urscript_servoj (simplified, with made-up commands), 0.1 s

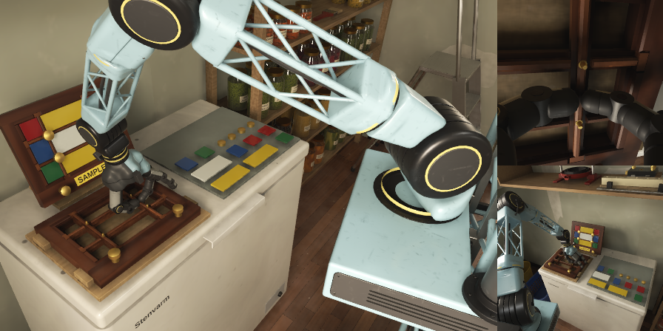R joints -28 57 -33 101 25 36 92, 712 -18 889, -7 -23 -97, -27 -93 24, 1, tips 0 -13 158, 30 95 176, 0 11 162, -30 96 176. Torso joints 621. Base. Camera 141 690 1649, 28 -76 -58, -93 -37 4
servoj([-0.4902, 0.9923, -0.5772, 1.7558, 0.4322, 0.6287, 1.6024])
rq_move(253)
set_thumb([0.000, -0.013, 0.158])
set_index([0.030, 0.095, 0.176])
set_middle([0.000, 0.011, 0.162])
set_ring([-0.030, 0.096, 0.176])
set_torso([0.621])
set_base([0.000, 0.000, 0.0000])

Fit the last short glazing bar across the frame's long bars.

servoj([-0.4904, 0.9768, -0.5832, 1.7635, 0.4278, 0.6354, 1.5978])
rq_move(248)
set_thumb([0.000, -0.015, 0.158])
set_index([0.030, 0.094, 0.176])
set_middle([0.000, 0.013, 0.162])
set_ring([-0.030, 0.095, 0.176])
set_base([0.000, 0.000, -0.0001])
